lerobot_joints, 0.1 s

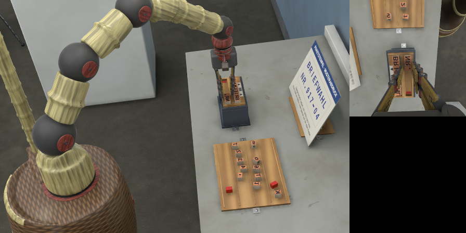R joints -18 38 23 68 0 50 -51, 703 214 133, 0 -1 -100, -93 37 0, 26. Torso joints 278. Camera 6 -1232 1385, 24 73 -64, 90 -41 -13
{"j1.pos": -17.7, "j2.pos": 38.2, "j3.pos": 23.0, "j4.pos": 68.5, "j5.pos": -0.3, "j6.pos": 50.1, "j7.pos": -50.7, "grip.pos": 20, "t1.pos": 278.4}

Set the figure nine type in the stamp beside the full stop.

{"j1.pos": -15.9, "j2.pos": 35.7, "j3.pos": 23.4, "j4.pos": 70.6, "j5.pos": -0.3, "j6.pos": 50.3, "j7.pos": -51.4, "grip.pos": 20, "t1.pos": 278.5}
